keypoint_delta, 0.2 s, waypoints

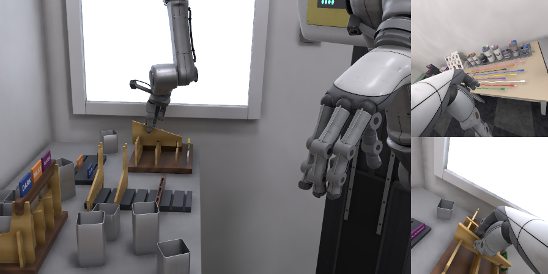R -174 431 1381, -18 98 0, -1 -1 100, 1, tips 17 41 134, 26 58 135, 7 58 135, -11 46 60. L 172 188 469, 0 100 0, 75 0 66, 104, tips 9 10 133, 25 -112 135, 6 -113 135, -11 -113 131. Base. Camera 560, 1 31 95, 100 -4 0

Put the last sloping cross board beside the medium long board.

R500516500499500504499500495t502514495i498493497m500492496r500500500 B500500500
